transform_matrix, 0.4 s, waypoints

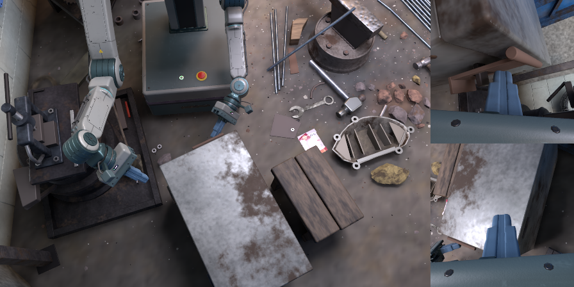R 741 -133 660, 25 59 -77, 65 -69 -33, 0. L 512 81 362, 80 -54 -26, -9 -54 84, 0. Camera 1026 92 1703, -34 -1 -94, 7 100 -3
right matrix: 0.720 0.648 0.247 0.741 0.416 -0.688 0.595 -0.133 0.556 -0.325 -0.765 0.660; gripper: 0.000
left matrix: 0.592 -0.091 0.800 0.512 0.647 -0.539 -0.540 0.081 0.481 0.838 -0.260 0.362; gripper: 0.000

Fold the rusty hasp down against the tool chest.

right matrix: 0.720 0.648 0.247 0.741 0.417 -0.690 0.592 -0.133 0.554 -0.323 -0.767 0.660; gripper: 0.062
left matrix: 0.591 -0.094 0.801 0.471 0.645 -0.541 -0.539 0.123 0.484 0.836 -0.259 0.416; gripper: 0.048
